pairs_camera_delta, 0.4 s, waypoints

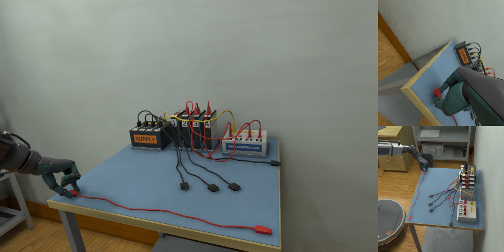R -357 200 682, 46 88 16, 33 -33 89, 0, tips 15 39 122, 15 66 122, 7 35 83, -8 30 74, -17 31 66. Base. Camera 386, -9 -95 -31

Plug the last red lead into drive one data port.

position x=+2 y=-1 z=-1 rotation rx=+5.9 ry=-5.9 rz=+15.9 grip=+1 thumb thumb_x=+1 thumb_y=+7 thumb_z=-2 index index_x=+0 index_y=-4 index_z=-1 middle middle_x=+0 middle_y=-2 middle_z=-5 ring ring_x=+0 ring_y=-1 ring_z=-5 little little_x=+1 little_y=+0 little_z=-2 | base forward=+0 left=+0 turn_left=+0.0
